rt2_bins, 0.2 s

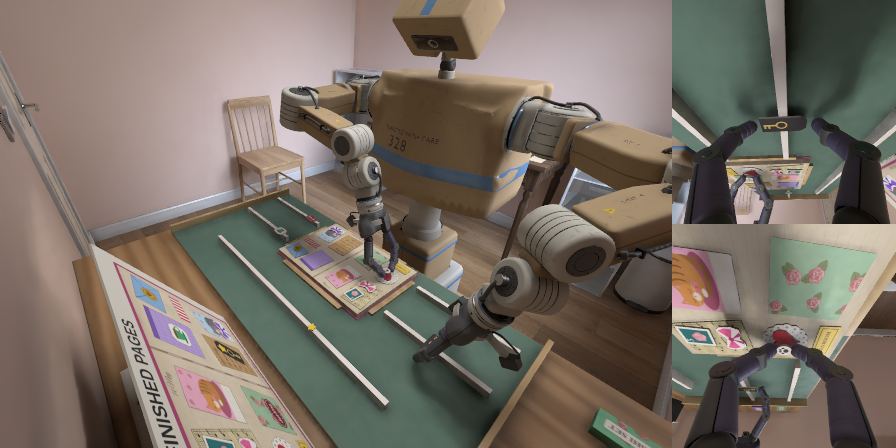R 315 105 48, 0 42 -91, -100 1 1, 15, tips 0 -16 146, 0 15 147. L 406 295 37, -1 -42 -91, 100 -2 0, 64, tips 0 41 146, 0 -40 146. Base. Camera 798 448 524, -58 -63 -52, -74 67 2

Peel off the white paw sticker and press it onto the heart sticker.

0 128 128 128 128 128 128 254 128 128 128 128 128 128 128 129 128 128 128 128 126 128 128 128 128 128 128 128 128 128
